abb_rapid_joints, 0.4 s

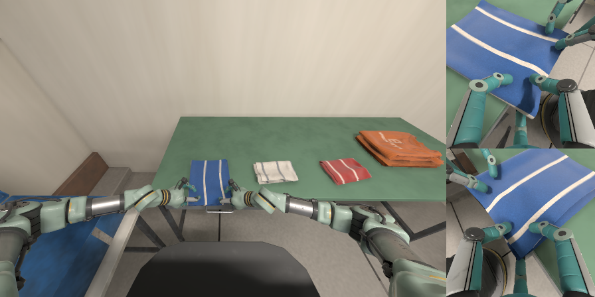R joints 45 36 -82 107 -161 43 -45, 479 -9 815, 43 61 -67, 52 -77 -37, 35, tips 0 -26 146, 21 12 146, -22 12 146. L joints 55 53 -94 107 -144 23 -46, 482 136 820, 43 -61 -67, -52 -77 37, 34, tips 0 26 146, 21 -12 146, -21 -12 146. Torso joints 422. Base. Head 0 42. Camera 109 1 1464, 74 0 -67, 0 -100 0
T_ROB_R: MoveAbsJ [45.1,35.7,-81.8,107.1,-161.4,43.4,-44.5], vmax, fine, tool0;
T_ROB_R: g_MoveTo 34.7;
T_ROB_R: Set_thumb [0.0,-26.4,146.1];
T_ROB_R: Set_index [21.5,12.3,146.2];
T_ROB_R: Set_middle [-21.6,12.5,146.1];
T_ROB_L: MoveAbsJ [54.6,52.6,-94.0,107.4,-144.3,23.1,-45.6], vmax, fine, tool0;
T_ROB_L: g_MoveTo 33.8;
T_ROB_L: Set_thumb [0.0,26.0,145.9];
T_ROB_L: Set_index [20.8,-12.0,145.8];
T_ROB_L: Set_middle [-21.4,-12.3,145.8];
Set_torso [421.7];
Set_base [0.0,0.0,0.0];
Set_head [0.1,42.0];

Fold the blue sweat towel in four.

T_ROB_R: MoveAbsJ [45.1,36.5,-81.7,108.1,-161.4,43.6,-44.5], vmax, fine, tool0;
T_ROB_R: g_MoveTo 26.0;
T_ROB_R: Set_thumb [0.0,-22.4,146.3];
T_ROB_R: Set_index [16.7,9.7,146.2];
T_ROB_R: Set_middle [-17.6,9.7,146.2];
T_ROB_L: MoveAbsJ [54.6,53.4,-94.1,107.9,-144.1,22.9,-45.8], vmax, fine, tool0;
T_ROB_L: g_MoveTo 25.3;
T_ROB_L: Set_thumb [0.0,21.3,147.0];
T_ROB_L: Set_index [17.2,-9.8,146.7];
T_ROB_L: Set_middle [-17.0,-9.6,146.7];
Set_base [0.1,0.0,0.0];
